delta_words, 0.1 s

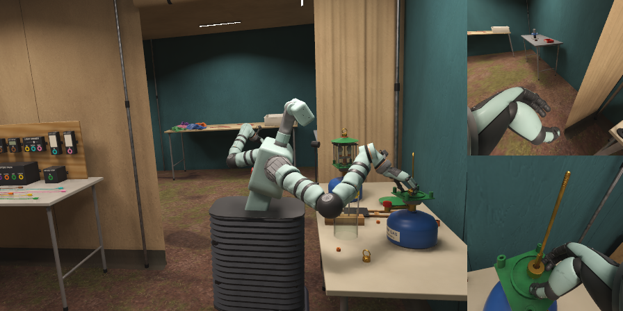R 643 432 1341, 43 88 20, 50 -5 -87, 37, tips 13 17 105, 18 68 106, 4 64 106. L 203 410 2360, 60 74 -31, -25 -19 -95, 30, tips 13 -18 104, 18 -61 105, 3 -60 105. Base. Camera 638, -1 18 98, 100 7 0

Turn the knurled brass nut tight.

R left 1 up 1 near 14 tipaway 0 close 5t500500500i499492499m500498500 L left 2 away 1 tipaway 0 open 1t500500500i500500500m500499500 B500500500
